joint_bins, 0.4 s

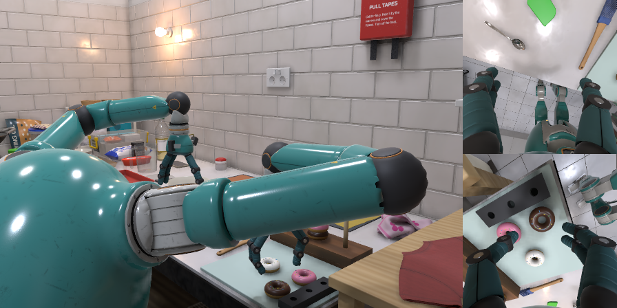R joints 110 98 -69 137 102 -84 -76, 376 -264 843, 2 1 -100, -78 63 0, 70, tips 0 -44 146, 12 43 146, -12 43 146. L joints 131 64 -76 100 -72 97 -24, 509 134 940, 0 0 -100, 0 -100 0, 126, tips 0 75 145, 12 -74 147, -12 -74 147. Torso joints 327. Base. Camera -360 -654 1246, 81 56 -19, 57 -82 -2

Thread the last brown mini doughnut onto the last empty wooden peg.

110 125 120 135 105 144 135 141 128 128 128 128 128 128 128 128 128 128 128 128 128 128 128 128 255 128 128 128 128 128 128 128 128 128 128 128 128 128
